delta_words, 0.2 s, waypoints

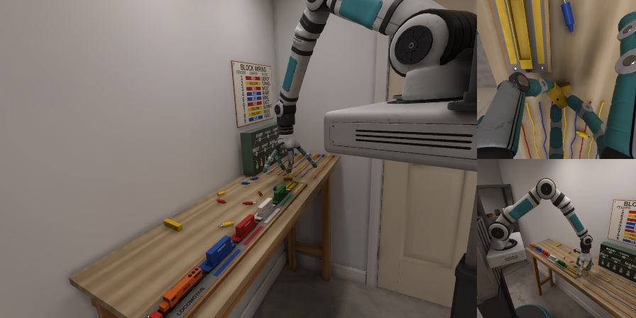R 187 305 1005, 0 100 1, -6 -1 100, 31, tips 0 -24 146, 106 -34 135, 14 19 146, -14 18 146, -106 -34 135. Base. Camera 370, -2 24 97, 100 9 0

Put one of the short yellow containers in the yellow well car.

R right 4 down 2 near 45 cw 19 close 2t500501499i500500500m498499499r503499499l500500500 B500500500
